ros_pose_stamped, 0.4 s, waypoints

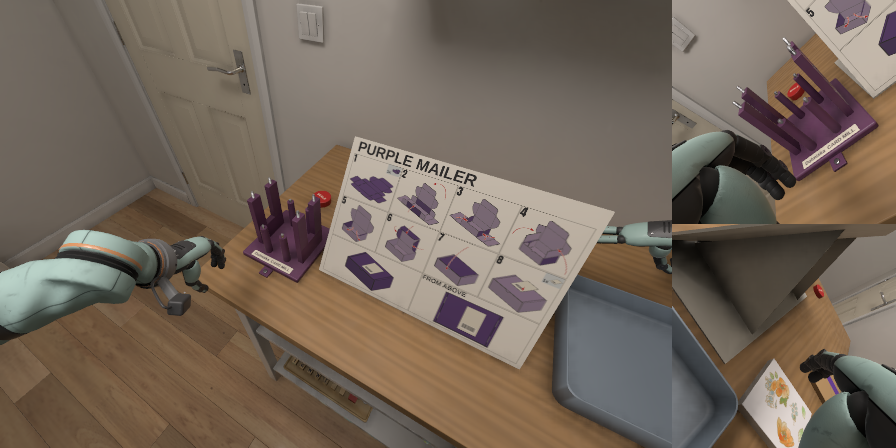R 461 -516 961, 18 -15 -97, 50 87 -4, 81, tips 13 -31 89, 18 110 90, 3 111 91. L 422 220 963, 9 -1 -100, -96 26 -9, 35, tips 12 -15 105, 18 -63 106, 3 -63 105. Base. Head 0 40. Camera 130 -1 1394, 69 0 -72, 0 -100 0
right_pose: {position: {x: 0.4613, y: -0.5163, z: 0.9609}, orientation: {x: 0.254, y: 0.960, z: -0.050, w: 0.105}}
right_gripper: {position: 0.0806}
right_thumb: {thumb_x: 0.0127, thumb_y: -0.0311, thumb_z: 0.0887}
right_index: {index_x: 0.0178, index_y: 0.1098, index_z: 0.0895}
right_middle: {middle_x: 0.0034, middle_y: 0.1108, middle_z: 0.0907}
left_pose: {position: {x: 0.4219, y: 0.2198, z: 0.9627}, orientation: {x: -0.607, y: 0.794, z: -0.032, w: 0.030}}
left_gripper: {position: 0.0350}
left_thumb: {thumb_x: 0.0125, thumb_y: -0.0155, thumb_z: 0.1047}
left_index: {index_x: 0.0180, index_y: -0.0633, index_z: 0.1055}
left_middle: {middle_x: 0.0033, middle_y: -0.0629, middle_z: 0.1049}
base: {forward: 0.0000, left: 0.0000, turn_left: 0.000}
head: {pan: 0.002, tilt: 0.699}

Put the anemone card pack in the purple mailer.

right_pose: {position: {x: 0.6010, y: -0.4541, z: 0.9209}, orientation: {x: 0.223, y: 0.961, z: -0.031, w: 0.163}}
right_thumb: {thumb_x: 0.0127, thumb_y: -0.0315, thumb_z: 0.0893}
right_index: {index_x: 0.0177, index_y: 0.1102, index_z: 0.0898}
right_middle: {middle_x: 0.0034, middle_y: 0.1111, middle_z: 0.0909}
left_pose: {position: {x: 0.4219, y: 0.2203, z: 0.9626}, orientation: {x: -0.607, y: 0.794, z: -0.032, w: 0.030}}
left_thumb: {thumb_x: 0.0129, thumb_y: -0.0155, thumb_z: 0.1046}
left_index: {index_x: 0.0180, index_y: -0.0628, index_z: 0.1055}
left_middle: {middle_x: 0.0033, middle_y: -0.0630, middle_z: 0.1049}
base: {forward: 0.0003, left: 0.0000, turn_left: 0.000}
